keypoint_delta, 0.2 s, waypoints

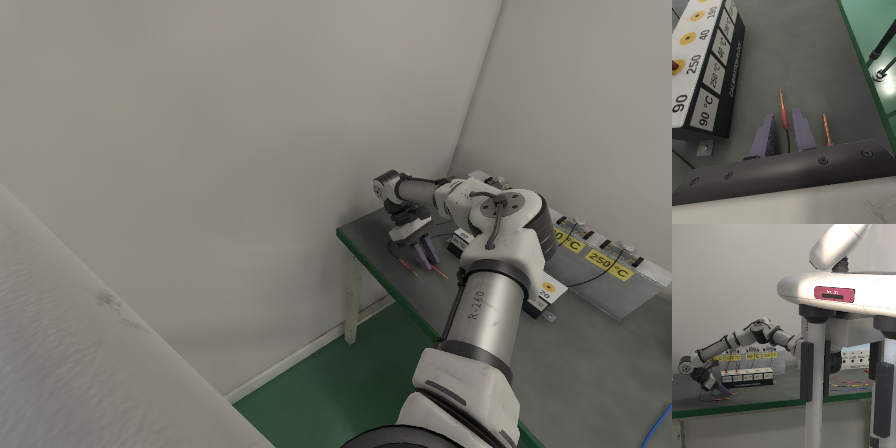R 242 564 456, 48 66 -58, -77 0 -64, 24. Base. Camera 579, 0 69 73, 100 0 0

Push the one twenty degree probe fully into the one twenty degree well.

R501502500480502485517502515 B500500500
